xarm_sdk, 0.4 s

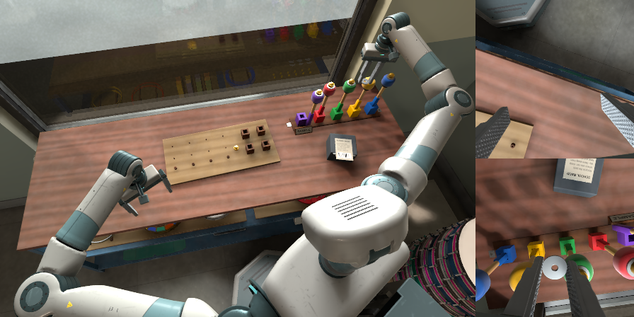R 450 -764 296, 0 1 -100, 70 71 1, 32. L 570 234 253, 0 0 -100, 0 100 0, 128. Base. Camera 99 210 1176, 39 -30 -87, -62 -78 -1
right.set_servo_cartesian([450.0, -764.1, 296.1, 179.3, -0.5, 135.3])
right.set_gripper_position(215)
left.set_servo_cartesian([570.0, 233.7, 252.8, 179.9, -0.1, -180.0])
left.set_gripper_position(850)
base.move(0.0, 0.0, 0.0)

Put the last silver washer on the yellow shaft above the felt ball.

right.set_servo_cartesian([451.5, -832.3, 280.1, 180.0, 0.0, 135.3])
right.set_gripper_position(149)
left.set_servo_cartesian([570.0, 233.8, 252.7, 179.9, -0.1, -180.0])
